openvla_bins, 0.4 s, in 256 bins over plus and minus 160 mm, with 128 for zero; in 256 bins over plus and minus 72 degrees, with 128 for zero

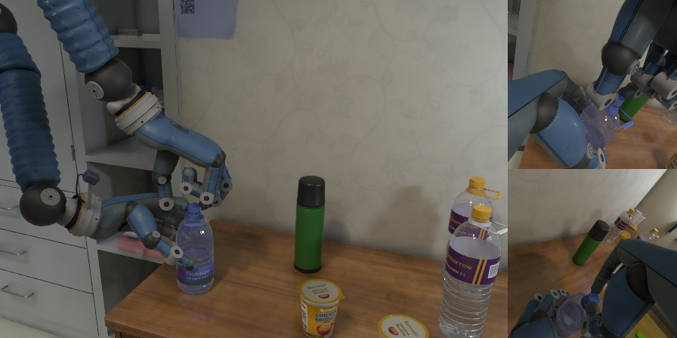R -124 86 947, 0 94 33, 99 -3 10, 8, tips 29 50 175, 32 97 178, 11 72 102, -19 68 90. L -132 172 982, 79 61 1, -23 32 -92, 72, tips 26 -26 198, 37 -124 200, 7 -124 200, -22 -118 194. Camera 583, 1 -94 -33

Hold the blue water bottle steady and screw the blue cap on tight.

127 128 128 127 180 146 0 128 128 128 128 128 128 128 128 128 128 128 128 128 128 128 128 128 128 95 128 128 128 128 128 128 128 128 128 128 128 128
